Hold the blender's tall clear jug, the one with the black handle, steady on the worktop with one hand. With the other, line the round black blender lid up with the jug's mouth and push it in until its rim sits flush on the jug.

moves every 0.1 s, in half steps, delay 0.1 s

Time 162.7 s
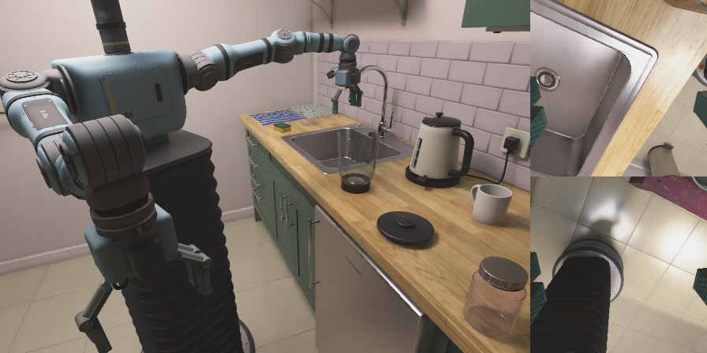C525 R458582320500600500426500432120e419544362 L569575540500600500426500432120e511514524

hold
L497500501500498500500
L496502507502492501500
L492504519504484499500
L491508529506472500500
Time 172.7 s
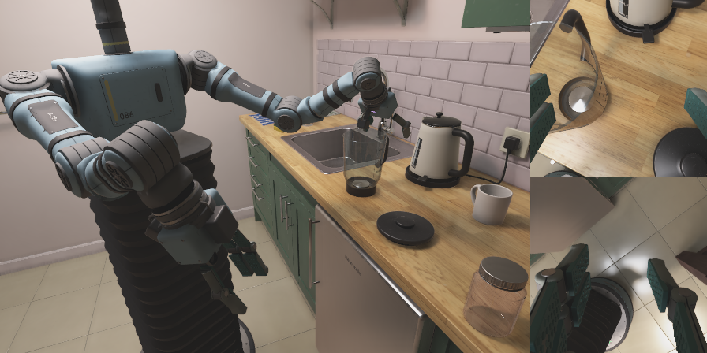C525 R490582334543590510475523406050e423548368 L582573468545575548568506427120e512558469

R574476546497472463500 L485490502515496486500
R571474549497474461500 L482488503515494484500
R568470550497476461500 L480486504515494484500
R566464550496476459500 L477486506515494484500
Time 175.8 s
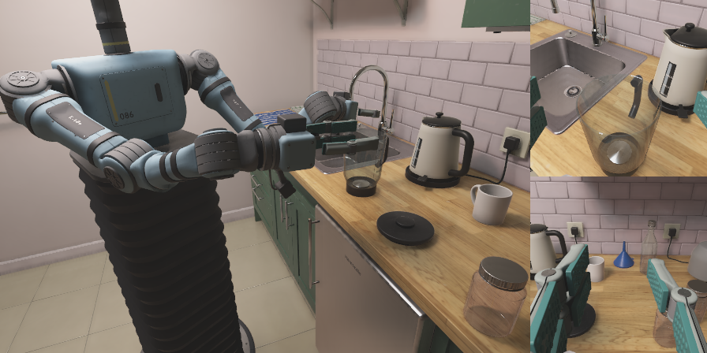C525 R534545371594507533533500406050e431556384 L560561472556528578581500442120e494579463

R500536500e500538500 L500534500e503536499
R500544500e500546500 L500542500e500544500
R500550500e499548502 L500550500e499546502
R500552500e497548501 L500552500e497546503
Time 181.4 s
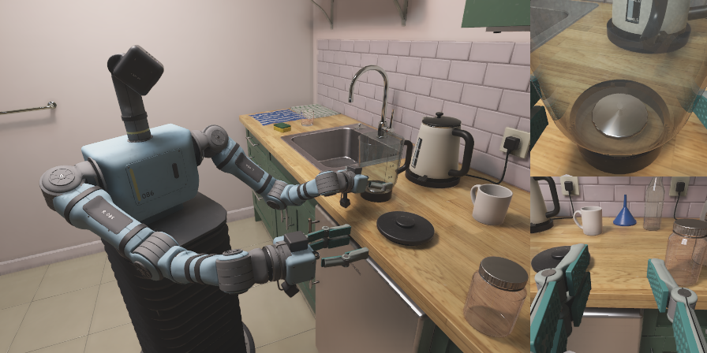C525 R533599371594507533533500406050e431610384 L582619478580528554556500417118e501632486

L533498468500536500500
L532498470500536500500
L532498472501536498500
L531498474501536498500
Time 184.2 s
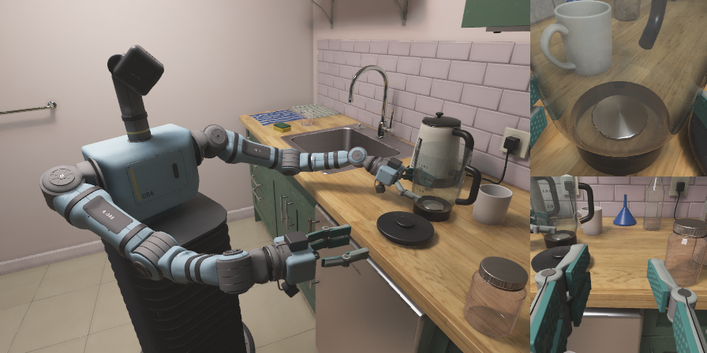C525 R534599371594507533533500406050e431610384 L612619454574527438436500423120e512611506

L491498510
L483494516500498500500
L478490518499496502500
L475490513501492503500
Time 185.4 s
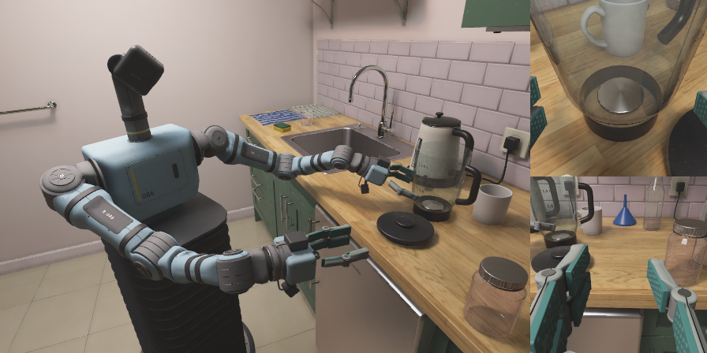C525 R534599371594507533533500406050e431610384 L603615454590538479477500403120e510618503

L493496481501462511500
L492496479501462511500
L493496477501462511500
L494496477501462511500
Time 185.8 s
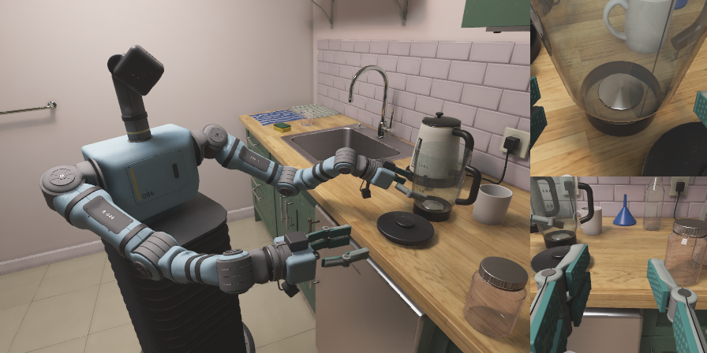C525 R534599371594507533533500406050e431610384 L602614450589545504505499400120e510620480

L496496478500464508500
L498496480500470508500
L497496482500476508500
L498498487499482504500
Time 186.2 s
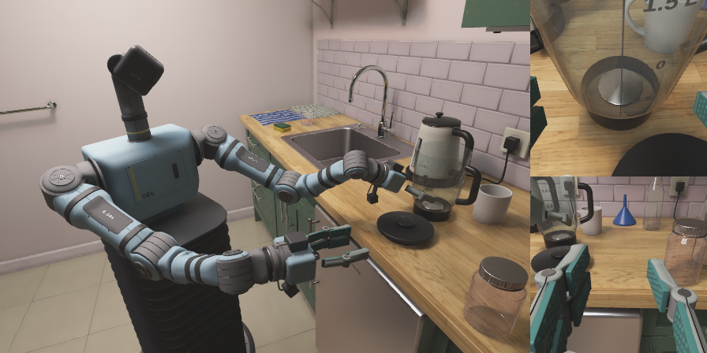C525 R534599371594507533533500405050e431610384 L601613447583550524528500404120e510613463

L499498491499490502500
hold
hold
L500500500500500500500
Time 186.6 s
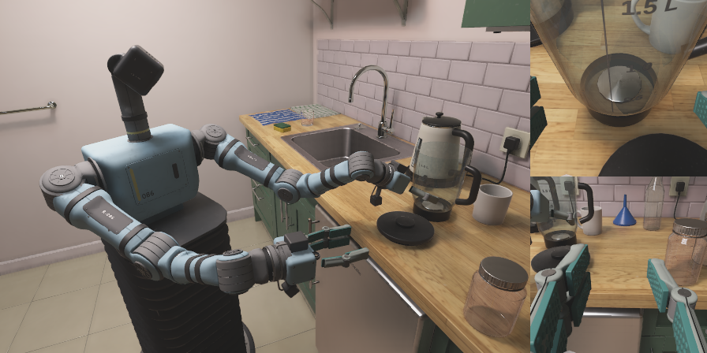C525 R534599371594507533533500406050e431610384 L601613446581551528533500406120e510611460

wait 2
L504502501
L510506503
L519510506
L527516508
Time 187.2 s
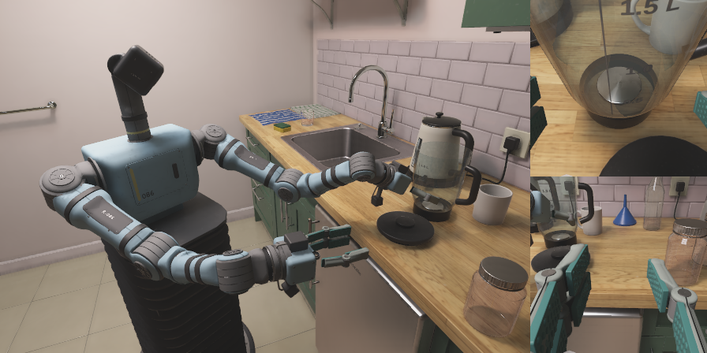C525 R534599371594507533533500406050e431610384 L602614446581551528533500406120e511610460

L528518511
L528518511
L523514507
L515510505
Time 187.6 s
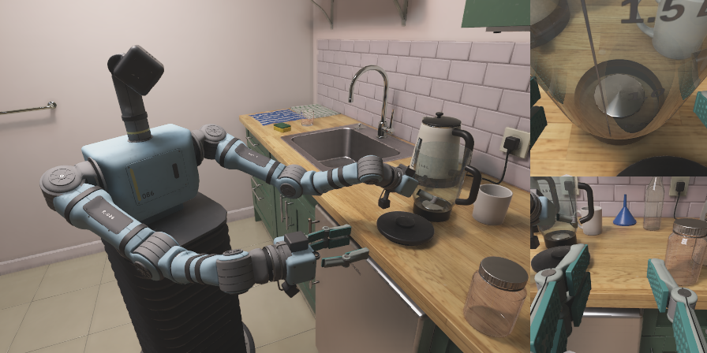C525 R534599371594507533533500406050e431610384 L609618448581551528533500406120e513606460

L508504502
L504502501
hold
hold
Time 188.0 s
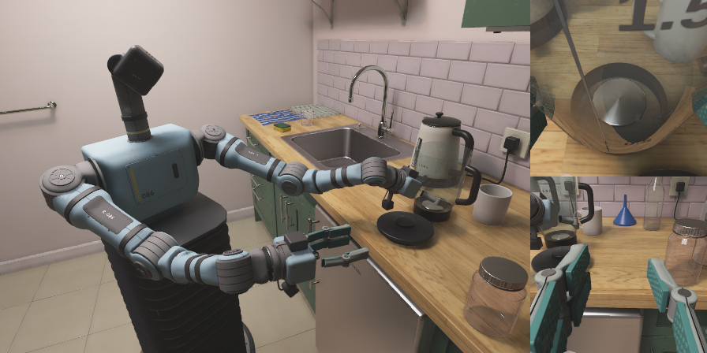C525 R533599371594507533533500406050e431610384 L611619449581551528533500406120e513605460

L500500500500500500491
hold
hold
hold
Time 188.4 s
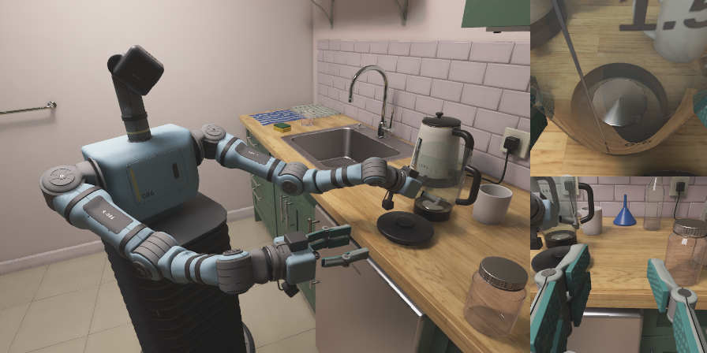C525 R534599371594507533533500406050e431610384 L611619449581551528533500406119e513605460

hold
hold
L504500495500504500500
L505500489500508500500
L510500480500514500500
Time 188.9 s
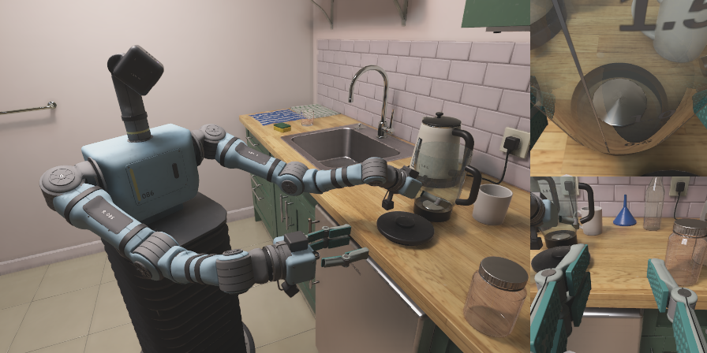C525 R533599371594507533533500406050e431610384 L611619448582551527531500405119e513605461

L513500471500522500500
L517500459500530500500
L519500452500534500500
L517500445498538499500
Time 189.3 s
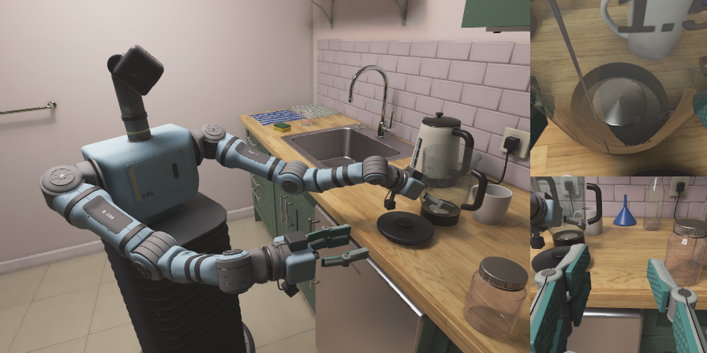C525 R533599371594507533533500406050e431610384 L615619441585552511513500401119e514603461

L515500440499538497500
L506500433501538498500
L497500428500536500500
L488500425500534500500
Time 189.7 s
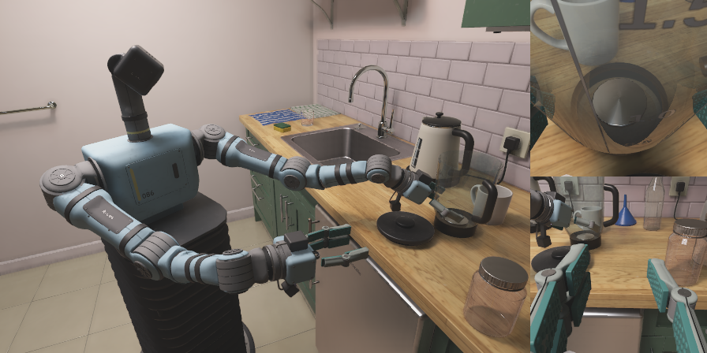C525 R534599371594507533533500406050e431610384 L617619428585551486484500401119e515600461

L479500425500534500500
L471498426500534500500
L463498432501532498500
L454498438499532497500
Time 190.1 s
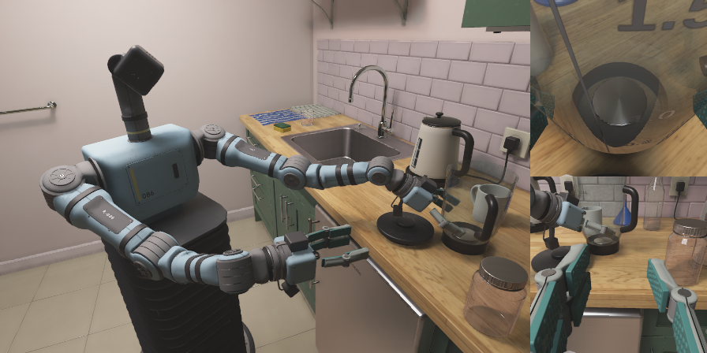C525 R534599371594507533533500406050e431610384 L613619414579552468462500407119e514599459

L446500444498532499500
L442500451500532500500
L438498456500534500500
L436500463500534500500
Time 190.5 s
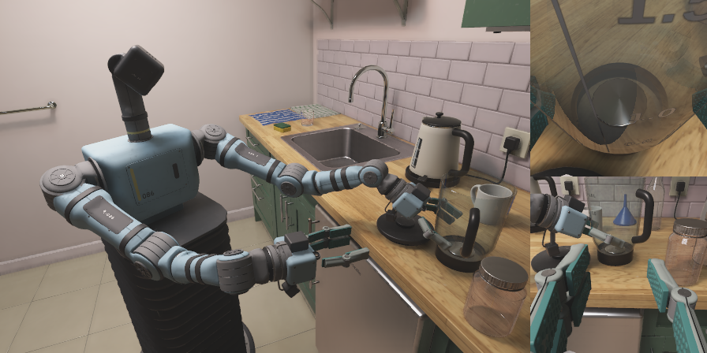C525 R534599371594507533533500406050e431610384 L601619400568551447438500421118e512608460

L434500471500536500490
L437500480500538500500
L443500489501538503500
L447500496501536503500
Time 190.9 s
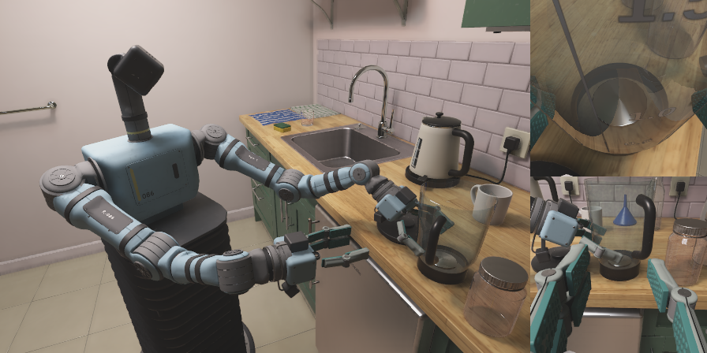C525 R534599371594507533533500406050e431610384 L587619395551551430419500441118e511613466

L450500499500534500500
L458500501500530500500
L466500502500526500500
L477500501500518500500
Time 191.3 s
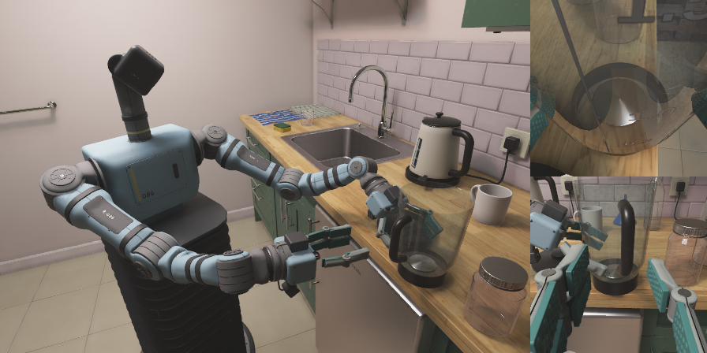C525 R534599371594507533533500406050e431610384 L577619395532551420407500463118e512614470

L485500500500510500500
hold
L497500501500502500500
hold
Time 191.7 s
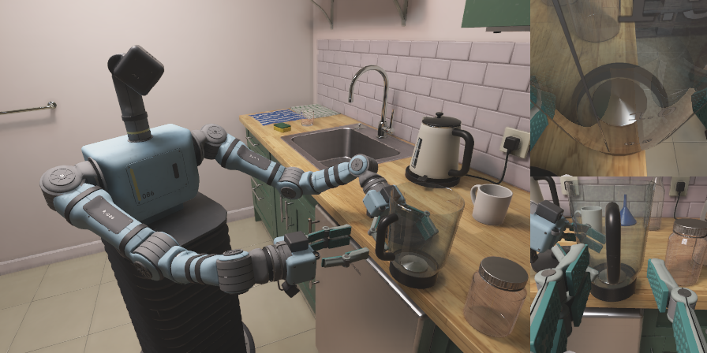C525 R534599371594507533533500406050e431610384 L575619395527551418405500469118e512614471

hold
R504500501500500500495 L498500499
R508498502
R517496505 L496500499
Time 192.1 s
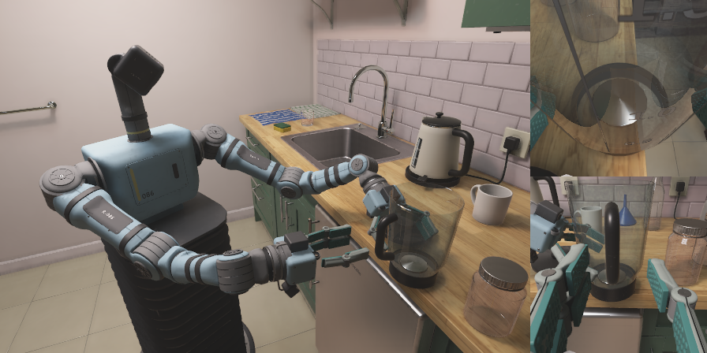C525 R534599371594507533533500406050e431609384 L575619395527551418405500469118e512614471

R524498510 L494500500
R529498513501500498500 L492500500
R533498516 L492500500
R530498518 L490500499
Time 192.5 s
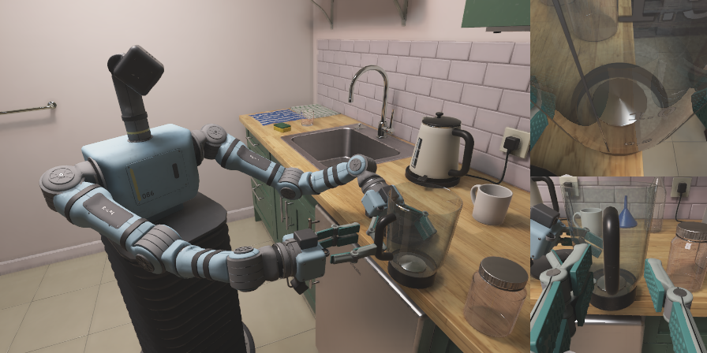C525 R539598373594506533533500406045e433604384 L574619395527551418405500469118e512615471

R522498515 L490500499
R517498514 L492500498
R511498512 L492500498
R508500509
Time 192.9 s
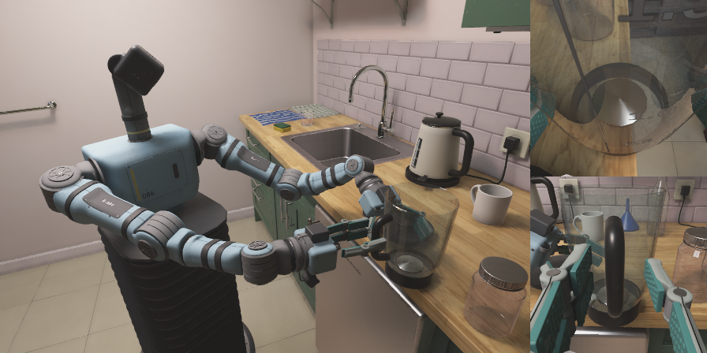C525 R545598377594506533533500406045e436595384 L572619394527551418405500469118e511616472

R505500504 L496500499
hold
hold
hold
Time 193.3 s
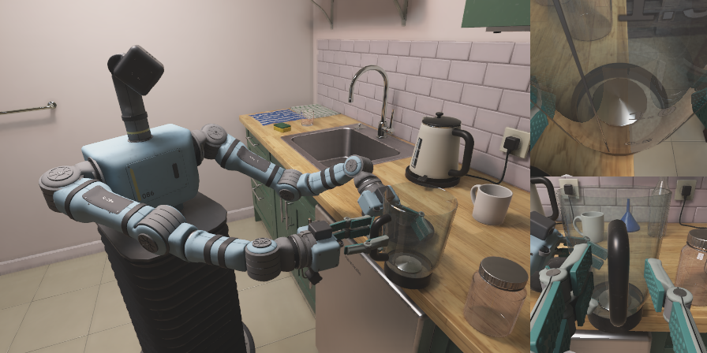C525 R546598378594506533533500406045e437593384 L571619394527551418405500469118e511616472

R499498502 L498500499
R499498502500500500460
R499500502500500500460
R500500500500500500460 L498500499
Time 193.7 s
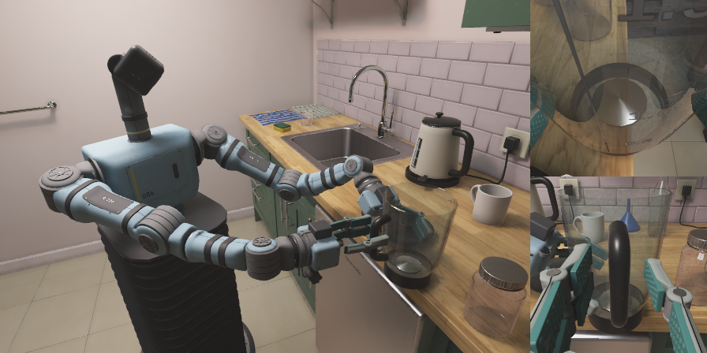C525 R546598378594506533533500406035e437593385 L571619394527551418405500469118e511616472

R500500500500500500465
hold
hold
hold
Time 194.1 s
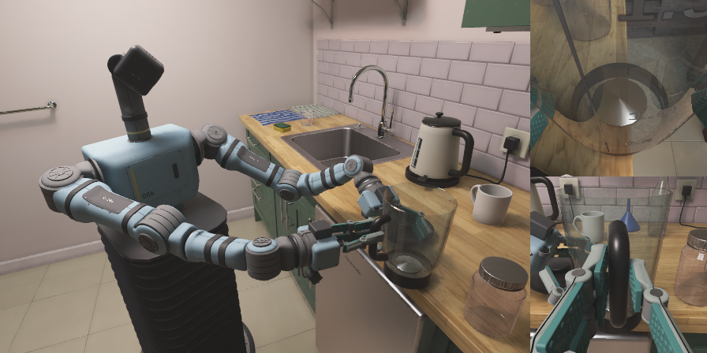C525 R546598378594506533533499406017e437593385 L571619394526551418405500470118e511616472

hold
L501500498502500501510
L502498501
L498494506500498500500
L495486517499498497500
L489476536
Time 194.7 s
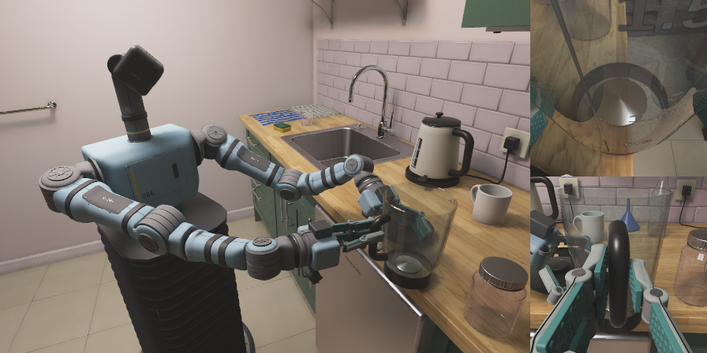C525 R546598378594506533533499406017e437593385 L571619395527551418405500469120e511617473

L484468552
L489468568503490505500
L500472575508478509500
L508482574513470510500
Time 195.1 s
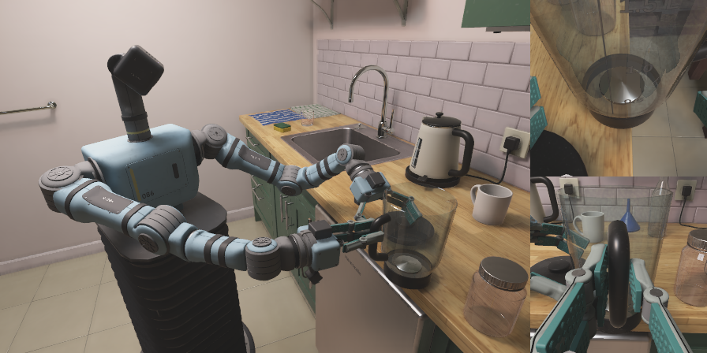C525 R546598378594506533533499406017e437593385 L569613405530552420406500465120e512617483

L515490565517466514460
L520494557517464514460
L521496553517462512460
L521498555517462512461
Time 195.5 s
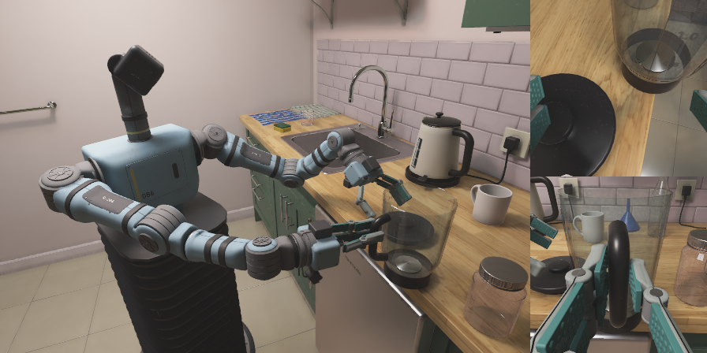C525 R546598378594506533533499406017e437593385 L572610422545564437420497440101e514613489

L520498550515464511500
L518498543513468510500
L514500536512474510500
L511500526510482507500
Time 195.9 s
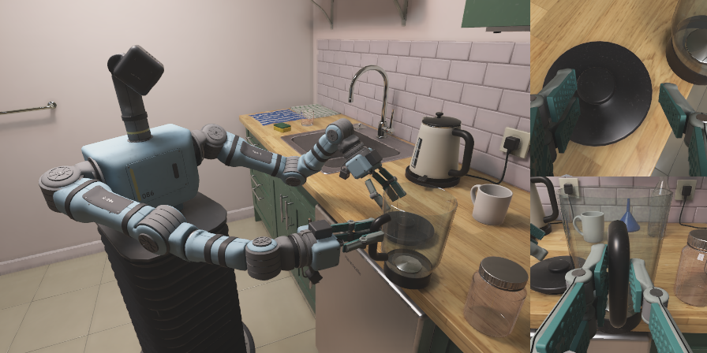C525 R546598378594506533533499406017e437593385 L576610432552573456437498422070e516610486

L507498517507488504500
L502500507504494501500
L499500502
hold
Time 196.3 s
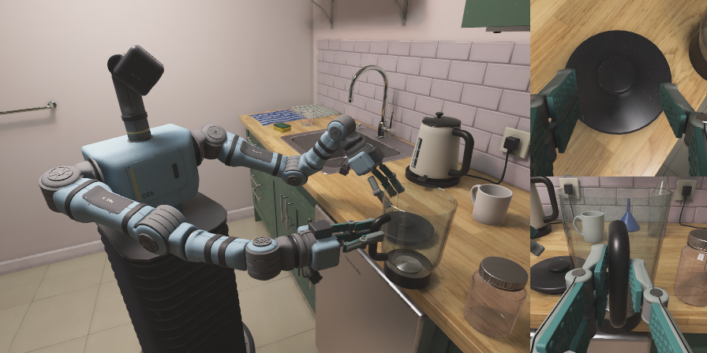C525 R546598378594506533533499406017e437593385 L577610435553576463443500418070e516609484

hold
L503504497
L511510493
L519520487
L525528481
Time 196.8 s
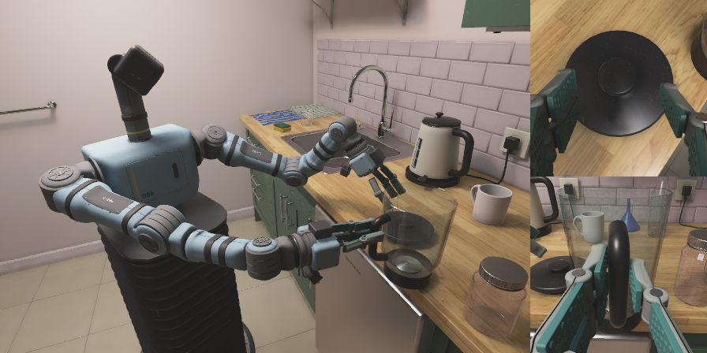C525 R546598378594506533533499406017e437593385 L579612434553577463443500418070e516610482

L527536479
L527540481
L519534487
L511524493
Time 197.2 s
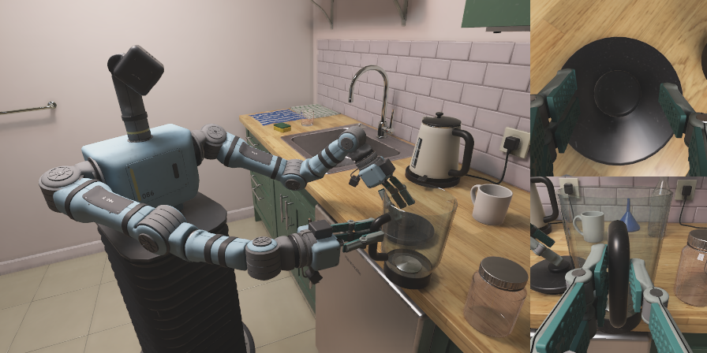C525 R546598378594506533533499406017e437593385 L585620429552577463443500418070e515611478

L504514495
L501508498
hold
hold
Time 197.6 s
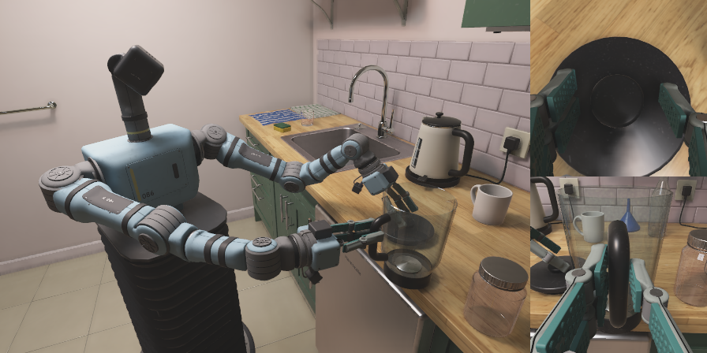C525 R546598378594506533533499406017e437593385 L586623429553577463443500418070e514612478

hold
L500500500500500500466
hold
hold
hold
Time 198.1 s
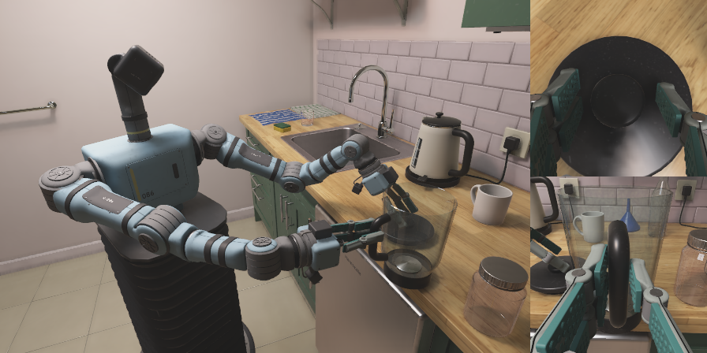C525 R546598378594506533533499406017e437593385 L586623429553576463443500418050e514612478

hold
hold
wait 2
L500490500
L500476500
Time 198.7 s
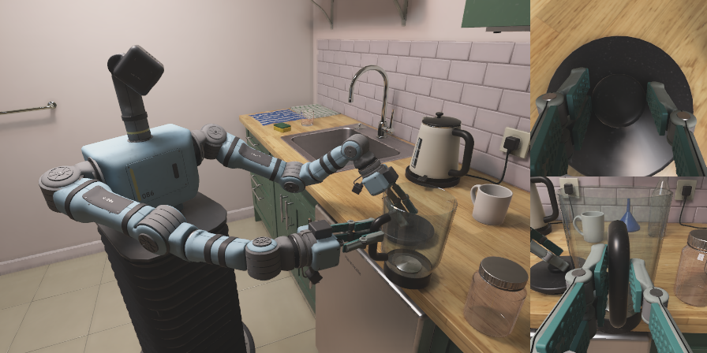C525 R546598378594506533533499406017e437593385 L586622429553577463443500418049e514612478

L500458500500504500500
L499438502500506500500
L500418506500508500500
L500404506500508500500
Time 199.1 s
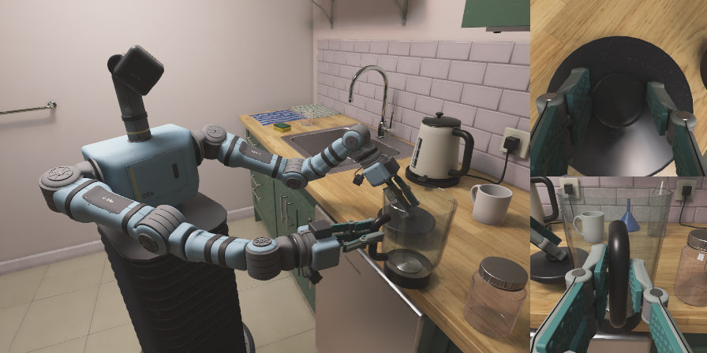C525 R546598378594506533533499406017e437593385 L586611429552577462441500420049e517604476

L498396506501508498500
L496394505501508498500
L496394501500508500500
L495396494500506500500
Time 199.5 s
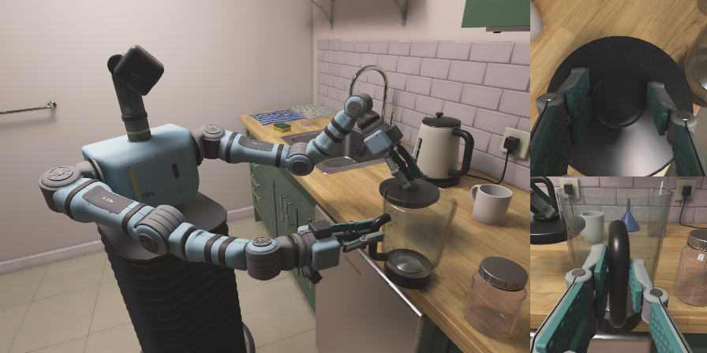C525 R546598378594506533533499406017e437593385 L585589431549577458435500424049e520587470

L492396485499504497500
L490400472
L486412450
L483428428501496498500
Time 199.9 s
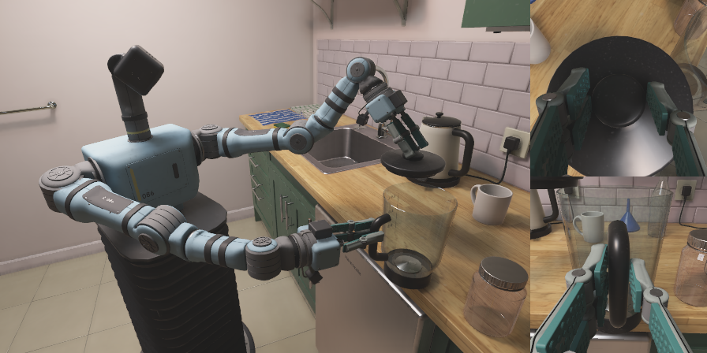C525 R546598378594506533533499406017e437593385 L584567426547577457433499426049e517565461

L478456409499494497500
L475482400499492497500
L473508399499492497500
L471522405499494497500
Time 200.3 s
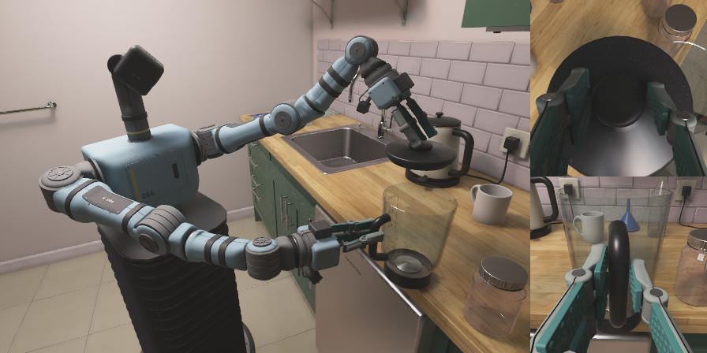C525 R546598378594506533533499406017e437593385 L578560407549577460436500423049e508554450

L472530420498496499500
L477532438
L483524459
L490514478
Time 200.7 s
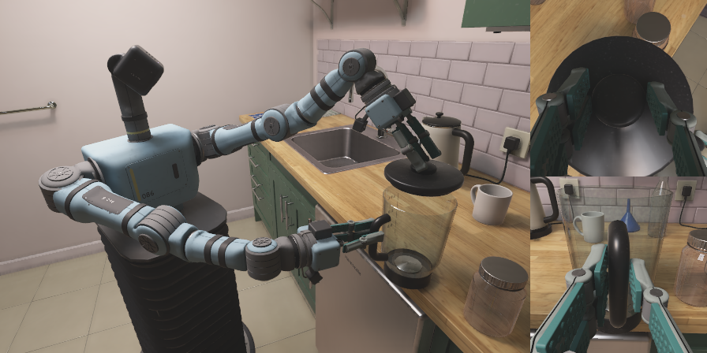C525 R546598378594506533533499406017e437593385 L573565392551577461438501421049e505556444

L495508490
L497502497
hold
hold
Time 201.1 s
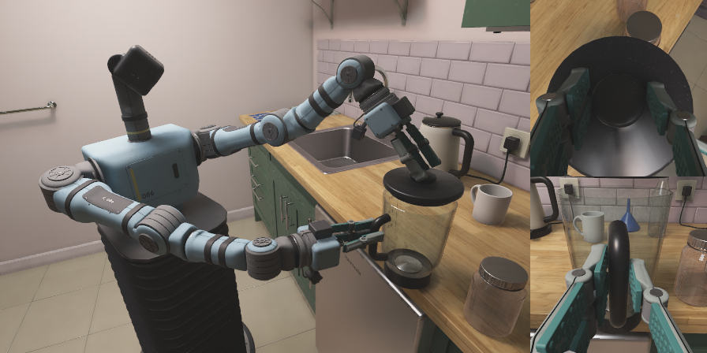C525 R546598378594506533533499406017e437593385 L572567389551577460438500421049e504558442

L500502500
L500504500
L500508500
L497512501
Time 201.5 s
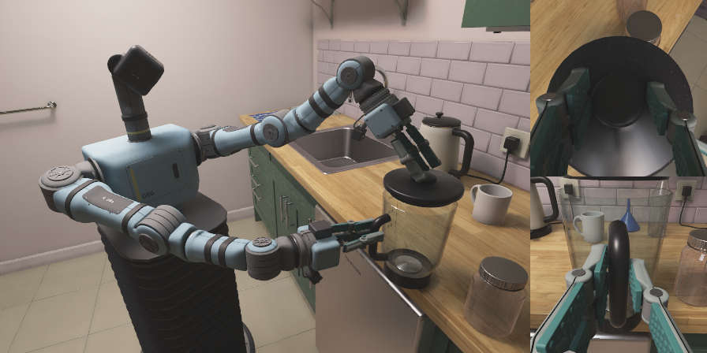C525 R546598378594506533533499406017e437593385 L572568389551576460438500421049e504560442

L497516501
L500518500
L500518500
L498516499
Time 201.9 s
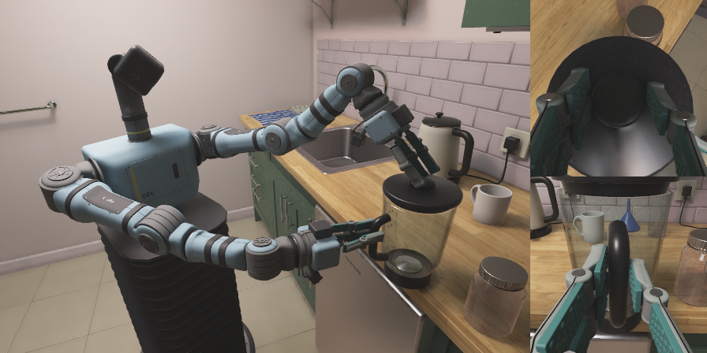C525 R546598378594506533533499406017e437593385 L572572389551576460438500421049e505564441

L498514499
L500508500
L500508500
L500508500
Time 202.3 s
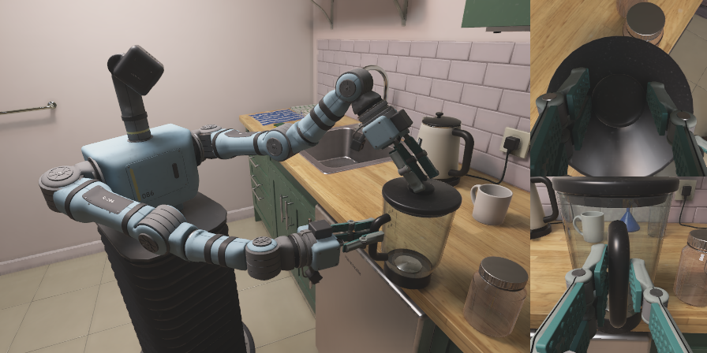C525 R546598378594506533533499406017e437593385 L572574389551576460438500422049e506569441

hold
hold
L503514499
L503522497503498503500
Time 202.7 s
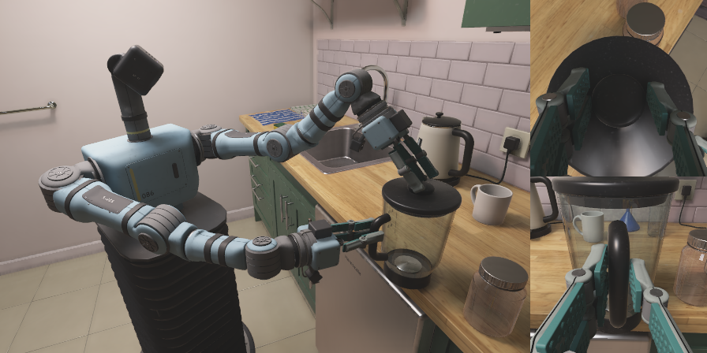C525 R546598378594507533533499405017e437593385 L572574389551576460438500421049e506569441

L506530495505498506500
L508534496
L508540494
L510544495505498506500
